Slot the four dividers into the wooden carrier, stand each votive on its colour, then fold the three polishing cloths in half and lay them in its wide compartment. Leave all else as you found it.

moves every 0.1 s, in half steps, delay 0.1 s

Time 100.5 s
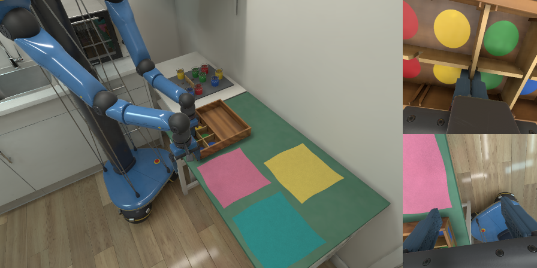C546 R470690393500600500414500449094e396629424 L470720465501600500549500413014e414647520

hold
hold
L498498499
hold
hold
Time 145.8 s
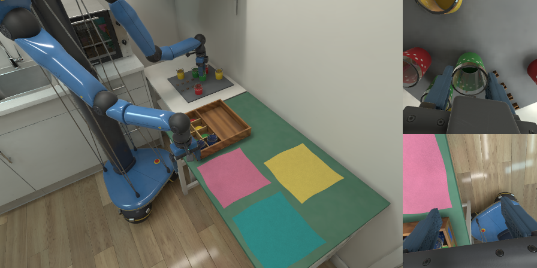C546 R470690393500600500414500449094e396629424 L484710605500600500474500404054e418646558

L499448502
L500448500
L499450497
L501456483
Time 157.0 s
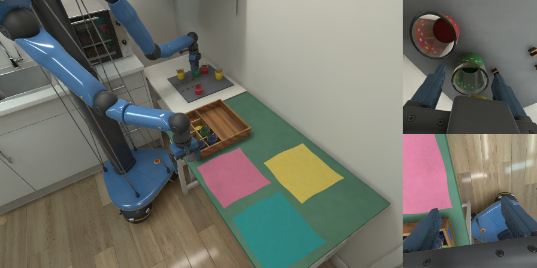C546 R470690393500600500414500449094e396629424 L471713622500600500474500404076e416646564

L500500500500500500495
hold
L500500500500500500495
hold
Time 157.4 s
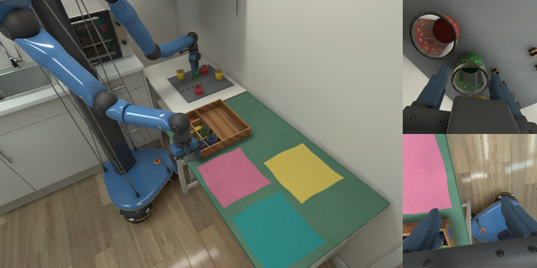C546 R470690393500600500414500449094e396629424 L471713622500600500474500404066e416646564

L500498500500500500495
hold
L498500499500500500495
hold
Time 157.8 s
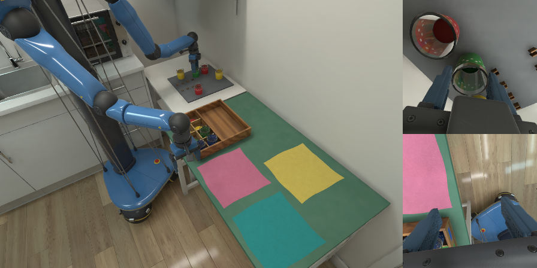C546 R470690393500600500414500449094e396629424 L471712622500600500474500404056e416646564

L500500500500500500495
L500500500
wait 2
L500492500
L500482500
L500468500
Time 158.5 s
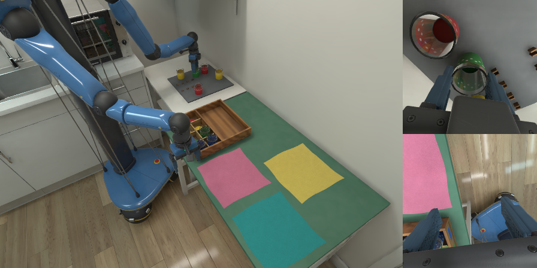C546 R470690393500600500414500449094e396629424 L471712621500600500474500404053e416646564

L498456499
L498448499
L500446500
L500446500
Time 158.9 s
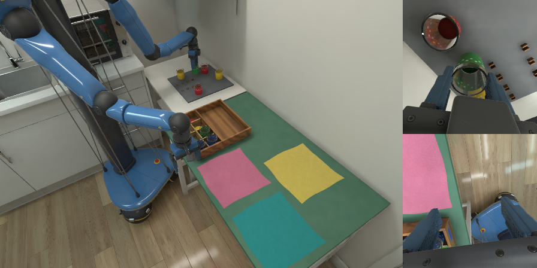C546 R470690393500600500414500449094e396629424 L471703621500600500474500404053e415646564

L499448497
L500458480
L501472459
L500486436
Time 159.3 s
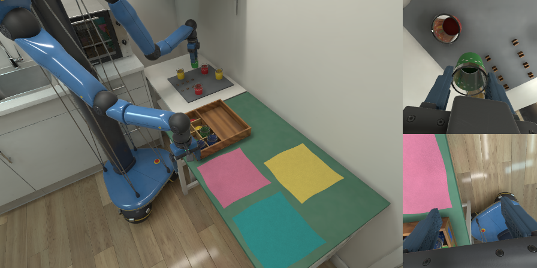C546 R470690393500600500414500448094e396629424 L471692620500600500474500404053e415646563

L501494419
L499498412
L499500412
L500500410
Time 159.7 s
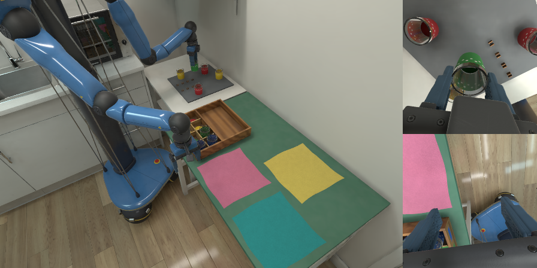C546 R470690393500600500414500449094e396629424 L471690606500600501474501404053e410649554

L500500410
L499500412
L499500412
L500500410
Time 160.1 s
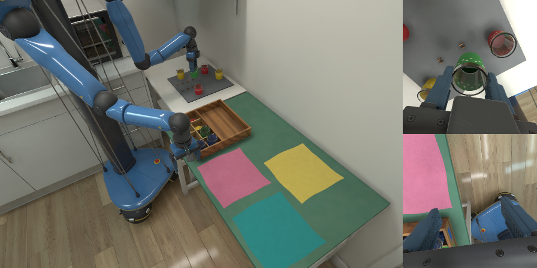C546 R470690393500600500414500448094e396629424 L471690583500600501474501404053e403651546

L500500410
L500500410
L500500410
L499498412
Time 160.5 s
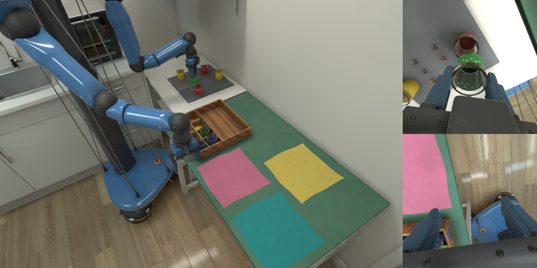C546 R470690393500600500414500449094e396629424 L472691566500600501474501404053e397651542

L499498412
L500500410
L500500410
L500500410
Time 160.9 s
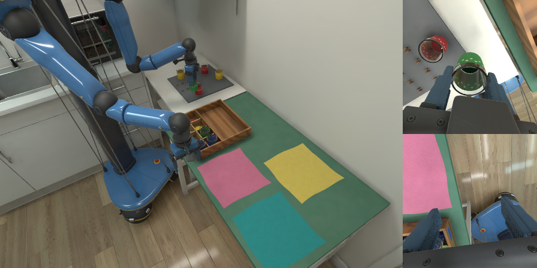C546 R470690393500600500414500448094e396629424 L472690544500600501474501404053e394652541

L502500411
L502500411
L500500410
L500498410
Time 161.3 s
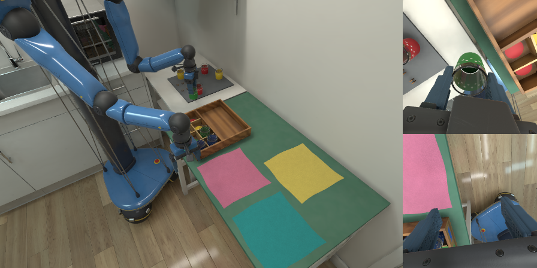C546 R470690393500600500414500449094e396629424 L472691527500600501474501404053e396651540

L502498411
L503498409
L501500409
L501500409
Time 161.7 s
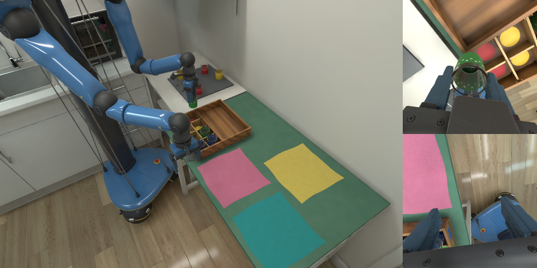C546 R470690393500600500414500449094e396629424 L472690507501600501474501404053e401651537

L502498411
L502498411
L503498409
L503498409
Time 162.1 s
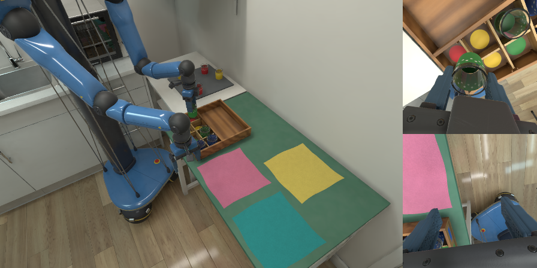C546 R470690393500600500414500449094e396629424 L472691487501600501474501404053e409650530

L499498412
L500498417
L501500424
L499510443
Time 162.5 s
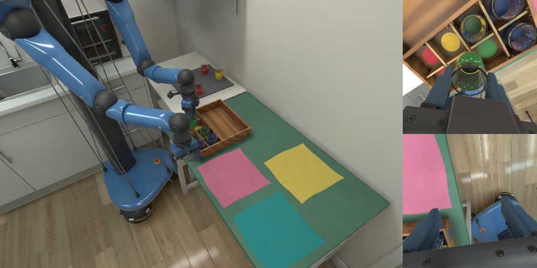C546 R470690393500600500414500449094e396629424 L472691465501600501474501404053e416646520

L499520462
L499530482
L500534496
L499538502
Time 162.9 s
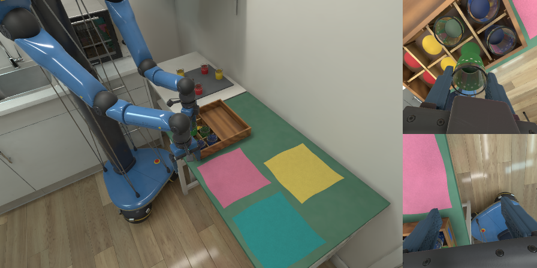C546 R470690393500600500414500449094e396629424 L472694456501600500474501404053e418644514

L502538501
L502538501
L500536500
L497532501
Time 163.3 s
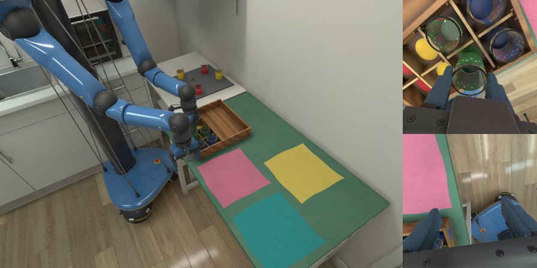C546 R470690393500600500414500449094e396629424 L473704456501600500474500404053e418644514

L499524502
L500516500
L500512500
L500510500
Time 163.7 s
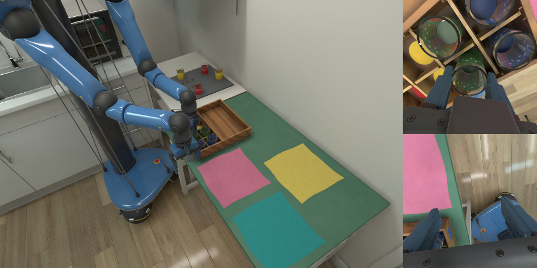C546 R470690393500600500414500449094e396629424 L473709456500600500474500404053e418644514

L500508500
L500504500
hold
hold
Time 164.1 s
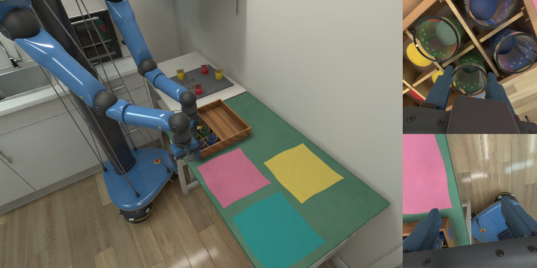C546 R470690393500600500414500448094e396629424 L473711456501600500474501404053e418644514

L500502500499500502515
hold
hold
hold
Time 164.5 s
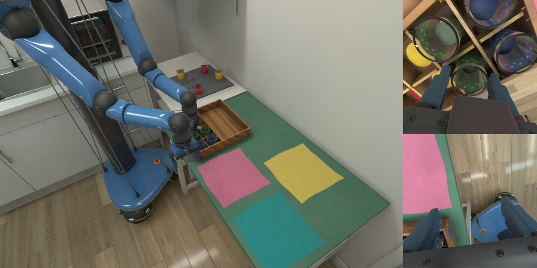C546 R470690393500600500414500449094e396629424 L473712456500600500474500404067e419644514

hold
hold
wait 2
L498492499
L498480499
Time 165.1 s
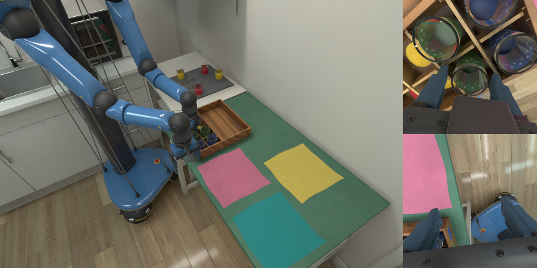C546 R470690393500600500414500449094e396629424 L473712456500600500474500404068e419644514

L499464502
L500452504
L500450520
L500458539500498500508
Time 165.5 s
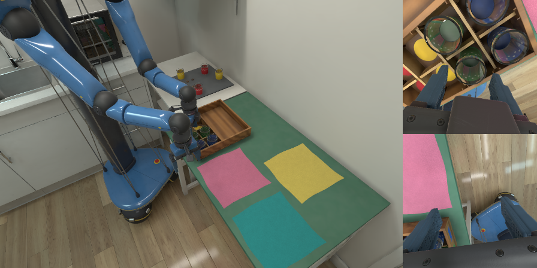C546 R470690393500600500414500449094e396629424 L473703457500600500474500404068e418644515

L501476566
L503492587500496500500
L502500595
L501500597502496501500
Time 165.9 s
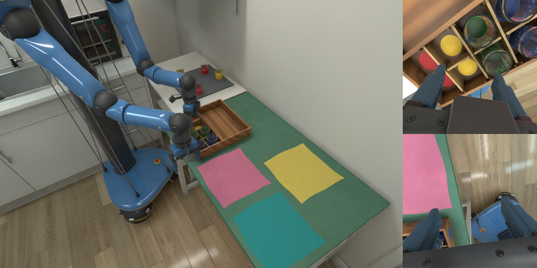C546 R470690393500600500414500449094e396629424 L473699469500600499475499403076e413647523

L502500595503496499500
L502500595501496498500
L502500595500496500500
L502500595502496501500
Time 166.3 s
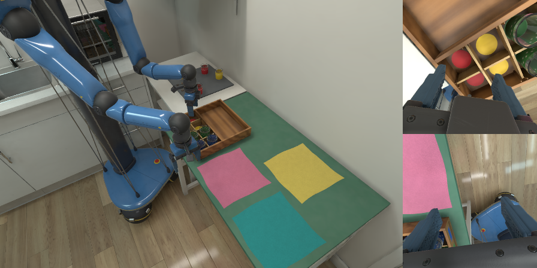C546 R470690393500600500414500449094e396629424 L473699491501600499478500402076e406650533

L501502597502494501500
L503502597
L504500596501496498500
L502500595503496499500
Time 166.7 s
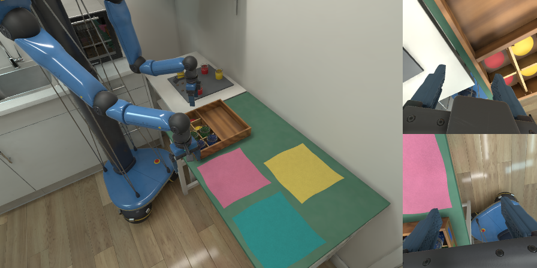C546 R470690393500600500414500449094e396629424 L474699515500600499482499402076e399651539

L502500595503496499500
L504500596502496501500
L502500595502496501500
L499500596503496499500
